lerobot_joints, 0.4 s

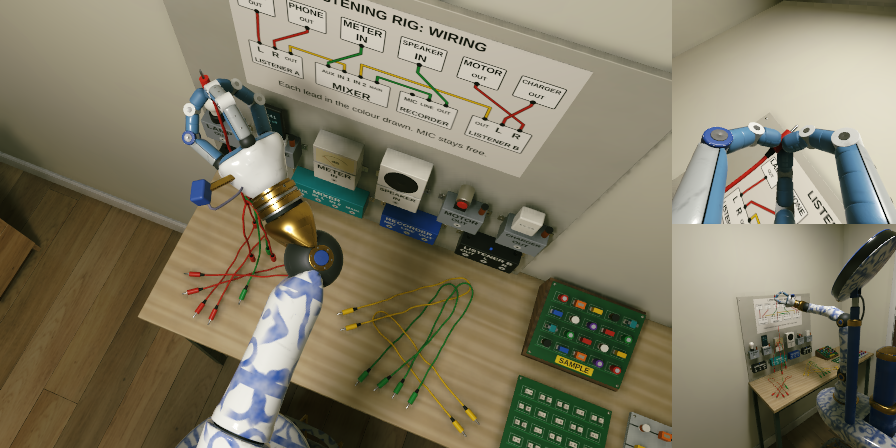R joints 3 -3 3 85 112 57 -35, 525 194 713, 51 77 38, 62 -63 46, 6, tips 0 -13 133, 6 3 128, -11 8 133. Torso joints 461. Base. Camera 199 -103 1282, 35 13 -93, 38 -92 1
{"j1.pos": 3.4, "j2.pos": -2.6, "j3.pos": 3.1, "j4.pos": 85.0, "j5.pos": 111.7, "j6.pos": 56.6, "j7.pos": -35.5, "grip.pos": 4, "thumb_x.pos": 0.0, "thumb_y.pos": -12.5, "thumb_z.pos": 133.2, "index_x.pos": 6.2, "index_y.pos": 3.0, "index_z.pos": 128.2, "middle_x.pos": -10.9, "middle_y.pos": 7.8, "middle_z.pos": 132.8, "t1.pos": 461.4, "forward.pos": 0.0, "left.pos": 0.0, "turn_left.pos": 0.0}

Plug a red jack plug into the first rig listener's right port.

{"j1.pos": 3.4, "j2.pos": -2.6, "j3.pos": 3.1, "j4.pos": 84.9, "j5.pos": 111.7, "j6.pos": 56.6, "j7.pos": -35.5, "grip.pos": 0, "thumb_x.pos": 0.0, "thumb_y.pos": -5.4, "thumb_z.pos": 127.9, "index_x.pos": 5.2, "index_y.pos": 2.1, "index_z.pos": 128.4, "middle_x.pos": -3.0, "middle_y.pos": -0.3, "middle_z.pos": 124.8, "t1.pos": 461.4, "forward.pos": 0.0, "left.pos": 0.0, "turn_left.pos": 0.0}
